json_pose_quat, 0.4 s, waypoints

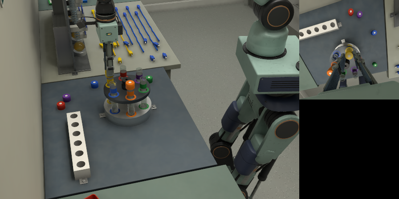R 576 29 185, 2 1 -100, 23 -97 0, 29. Camera 462 1125 853, -2 -80 -59, -100 3 -1
{"arm": {"position": [0.576, 0.029, 0.185], "rotation": [0.002, -0.993, -0.115, -0.008], "gripper": 0.029}}

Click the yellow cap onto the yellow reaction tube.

{"arm": {"position": [0.575, 0.029, 0.178], "rotation": [0.004, -0.993, -0.115, 0.001], "gripper": 0.000}}
